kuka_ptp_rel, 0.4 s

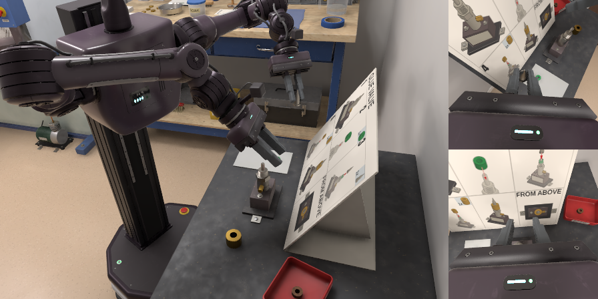R joints 124 25 -110 108 -53 -12 -30, 572 16 173, 65 28 -70, 41 -91 1, 36. L joints -36 88 60 131 -63 10 -79, 468 251 181, 57 -42 -71, -59 -80 0, 14. Torso joints 623. Base. Camera 937 -513 670, -57 56 -60, 74 67 -7

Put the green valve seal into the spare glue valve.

R: PTP_REL {A1 -1.90, A2 -8.26, A3 2.27, A4 4.10, A5 0.05, A6 -3.33, A7 5.83}
R: GRIP(38.9)
L: PTP_REL {A1 -0.07, A2 0.03, A3 -0.07, A4 0.03, A5 0.10, A6 -0.10, A7 0.01}
L: GRIP(11.8)
